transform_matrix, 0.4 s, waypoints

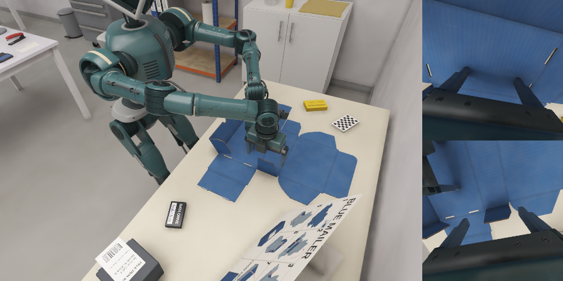R 631 -118 85, 1 12 -99, 100 0 1, 108. L 546 20 16, 12 0 -99, 0 100 0, 100. Base. Camera 822 -689 762, -41 57 -71, 85 53 -6
right matrix: 0.000 1.000 0.007 0.631 0.993 -0.001 0.120 -0.118 0.120 0.007 -0.993 0.085; gripper: 0.108
left matrix: -0.992 0.002 0.123 0.546 0.002 1.000 0.000 0.020 -0.123 0.000 -0.992 0.016; gripper: 0.100
base: 0.000 0.000 0.000

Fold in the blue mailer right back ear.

right matrix: -0.009 1.000 -0.003 0.629 0.993 0.009 0.115 -0.119 0.115 -0.002 -0.993 0.043
left matrix: -0.994 0.009 0.109 0.543 0.010 1.000 0.006 0.021 -0.109 0.007 -0.994 0.001
